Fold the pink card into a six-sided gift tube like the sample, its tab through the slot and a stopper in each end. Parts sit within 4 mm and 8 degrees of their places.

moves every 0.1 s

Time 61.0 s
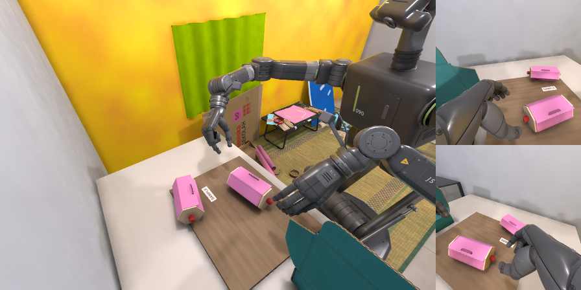C537 R499606391536585461428499431022t515521625i515572626m507543574r490540566l479539560e544573491 L541606341463585538572500570074t515498624i521409625m504409625r487407621l473406608e634596293

hold
hold
hold
R498511496 L496511499
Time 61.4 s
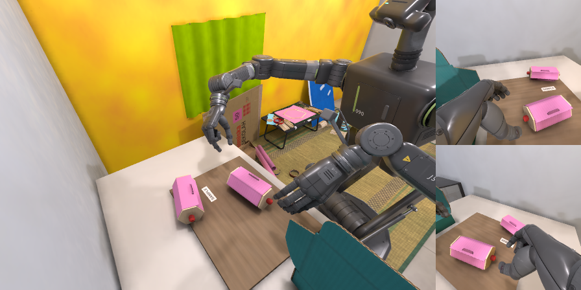C537 R499606392536585462428500431022t515521625i515572626m507543574r490540566l479539560e545572491 L541606341463585538572500570074t515498624i521409625m504409625r487407621l473406608e634596293

R495523490 L490523496
R493534485 L485533494
R493535484 L484536494
R494537484 L484538496
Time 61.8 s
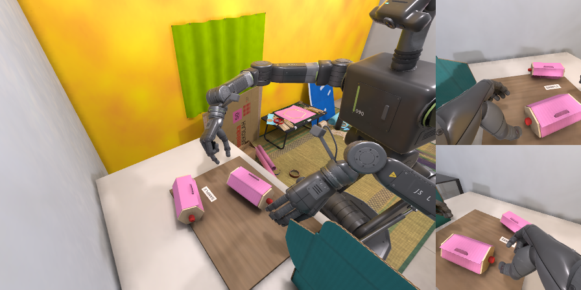C537 R497617386537585462428500431022t515521625i515572626m507543574r490540566l479539560e543578485 L536617339464585538572500569074t515498624i521409625m504409625r487407621l473406608e634601295

R497536485e498516481 L485537498e499513506
R500530488 L488530501
R502521491 L491521503
R504513494500501500500 L495512505
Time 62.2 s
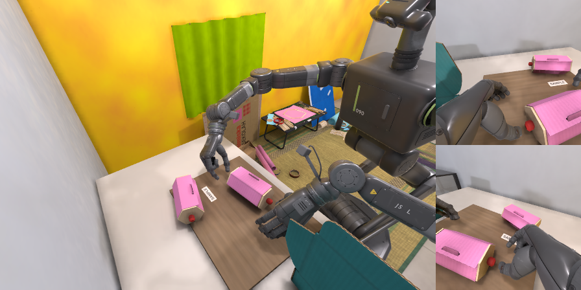C537 R496629381537585462428500431022t515521625i515572626m507543574r490540566l479539560e543584479 L530630338464585538572500569074t515498624i521409625m504409625r487407621l473406608e633606297

R505505494 L496504505
R505501496 L497500505
R504500497 L497500504
R503500498 L498501503
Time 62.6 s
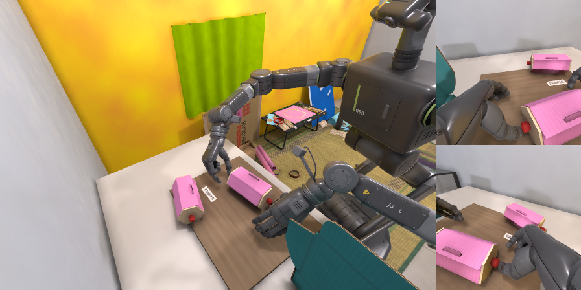C537 R498631379536585462427500431022t515521625i515572626m507543574r490540566l479539560e543584478 L528631340463585538572500569074t515498624i521409625m504409625r487407621l473406608e631607298

R503500498 L499501503
R503500498 L499500503
R503500498 L499500503
hold
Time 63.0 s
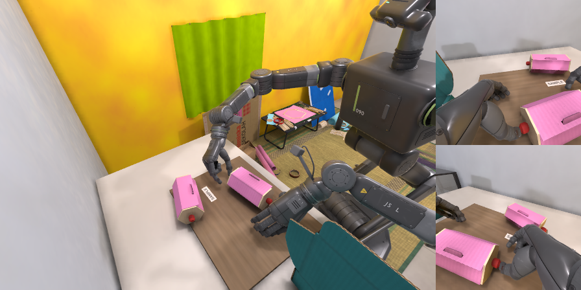C537 R498630378536585462427500431021t513521624i515572626m507543574r490540566l479539560e543584478 L528630341463585538572500569074t513498624i521409625m504409625r487407621l473406608e630607299

Lt503500501
Rt503500500 Lt504500501
Rt504500500
Lt505500500
R498500503 L504500498
R492497510t505500500 L510498491t505499500
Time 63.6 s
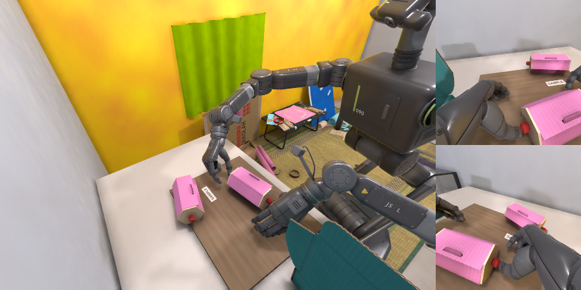C537 R498630379537585462428500431021t515521624i515572626m507543574r490540566l479539560e543584478 L529630340464585538572500569074t516498624i521409625m504409625r487407621l473406608e630607299

R492489516 L514489489t504499500
R496476519t499500500 L517476493500500500500t499500500
R503464518e501479517 L518464501
R507457519e503475520 L520458505e501479492
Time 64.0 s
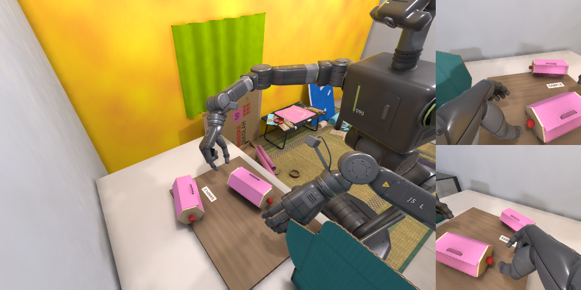C537 R496619386536585461427500431021t516521624i515572626m507543574r490540566l479539560e543580483 L535619338463585538572500569074t516498624i521409625m504409625r487407621l473406608e635603295

R510459518t499500500e504477520 L519459507t499500500
R511463516e505481518 L517462507t499500500
R509475511 L513474506
R505487505 L507488503
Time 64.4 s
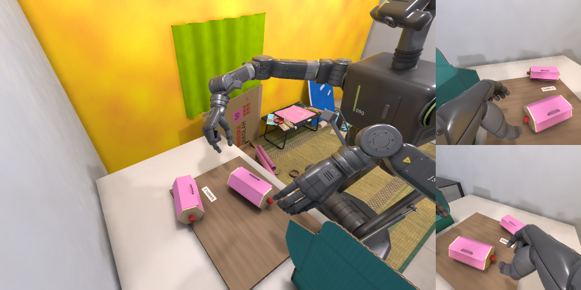C537 R499606392536585461427500431021t515521624i515572626m507543574r490540566l479539560e545572491 L541606341463585538572500569074t515498624i521409625m504409625r487407621l473406608e634596293

R502497502
L500500500
hold
L501500501
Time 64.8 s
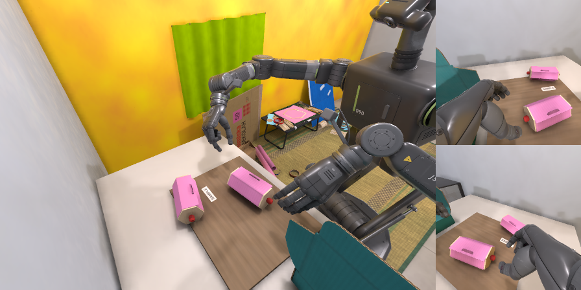C537 R499606392536585462427500431021t515521624i515572626m507543574r490540566l479539560e545572491 L541606341464585538572500569074t515498624i521409625m504409625r487407621l473406608e634595293

hold
R501501500
hold
hold
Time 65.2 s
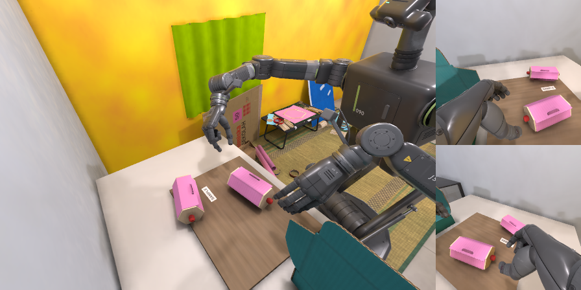C537 R499606392536585461427500431021t515521624i515572626m507543574r490540566l479539560e545572491 L541606341464585538572500569074t515498624i521409625m504409625r487407621l473406608e634595293

hold
hold
